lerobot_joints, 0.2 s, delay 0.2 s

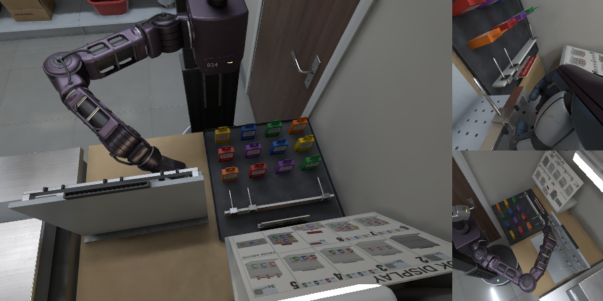R joints 104 65 -104 103 114 -46 -68, 523 -206 1075, 45 -2 -89, 5 100 0, 19, tips 14 17 91, 14 61 91, 5 36 62, -9 34 55, -18 33 53. Torso joints 710. Base. Camera 783 -149 1768, -44 13 -89, 21 98 4
{"j1.pos": 104.1, "j2.pos": 65.1, "j3.pos": -104.5, "j4.pos": 102.8, "j5.pos": 114.0, "j6.pos": -45.7, "j7.pos": -67.5, "grip.pos": 23, "thumb_x.pos": 13.6, "thumb_y.pos": 17.4, "thumb_z.pos": 90.6, "index_x.pos": 13.7, "index_y.pos": 61.5, "index_z.pos": 91.1, "middle_x.pos": 5.5, "middle_y.pos": 36.4, "middle_z.pos": 62.2, "ring_x.pos": -8.6, "ring_y.pos": 33.6, "ring_z.pos": 55.3, "little_x.pos": -17.9, "little_y.pos": 33.1, "little_z.pos": 53.4, "t1.pos": 710.0, "forward.pos": 0.0, "left.pos": 0.0, "turn_left.pos": 0.0}

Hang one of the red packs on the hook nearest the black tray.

{"j1.pos": 110.3, "j2.pos": 64.2, "j3.pos": -108.2, "j4.pos": 117.0, "j5.pos": 100.3, "j6.pos": -40.2, "j7.pos": -47.5, "grip.pos": 24, "thumb_x.pos": 13.7, "thumb_y.pos": 17.0, "thumb_z.pos": 90.5, "index_x.pos": 13.7, "index_y.pos": 61.4, "index_z.pos": 91.1, "middle_x.pos": 5.5, "middle_y.pos": 36.4, "middle_z.pos": 62.3, "ring_x.pos": -8.6, "ring_y.pos": 33.5, "ring_z.pos": 55.0, "little_x.pos": -17.9, "little_y.pos": 33.7, "little_z.pos": 51.4, "t1.pos": 708.9, "forward.pos": -0.1, "left.pos": 0.1, "turn_left.pos": 0.0}
